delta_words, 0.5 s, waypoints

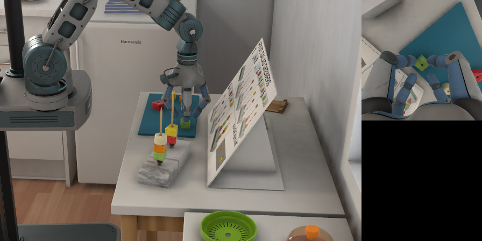R 29 753 1623, 0 100 0, -5 0 100, 39, tips 0 -29 157, 28 0 157, 0 29 157, -28 0 157. Base. Camera 810, 1 43 90, 100 -2 0

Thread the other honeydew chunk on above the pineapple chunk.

R right 1 down 25 away 1 tipaway 0 open 1t500500500i499500500m500500501r501500500 B500500500
